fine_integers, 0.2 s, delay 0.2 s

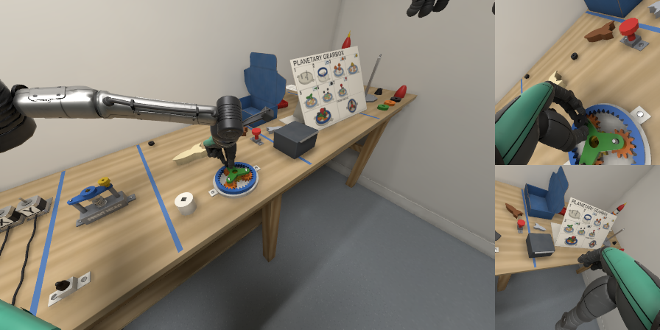R 520 -142 388, 0 1 -100, 99 16 1, 96, tips 15 -12 123, 21 106 124, 4 106 125, -13 107 122, -28 104 102. L 570 204 55, 0 1 -100, -73 -69 -1, 17, tips 16 -31 124, 24 -63 125, 6 -63 125, -10 -40 61, -21 -40 55. Base. Camera 204 23 387, 72 23 -65, 25 -97 -7
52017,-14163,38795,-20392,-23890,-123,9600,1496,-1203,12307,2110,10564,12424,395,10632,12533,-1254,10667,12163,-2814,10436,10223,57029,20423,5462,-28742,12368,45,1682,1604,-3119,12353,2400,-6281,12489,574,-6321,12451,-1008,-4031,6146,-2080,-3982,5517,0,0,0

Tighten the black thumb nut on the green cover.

52053,-14145,38746,-20395,-23889,-110,9600,1492,-1201,12307,2113,10562,12425,393,10631,12533,-1256,10666,12164,-2815,10434,10224,56887,20488,5397,-21440,22969,127,75,1712,-5582,11447,2203,-4986,12009,554,-5315,11944,-995,-4143,5686,-2076,-3986,5194,7,-3,-3
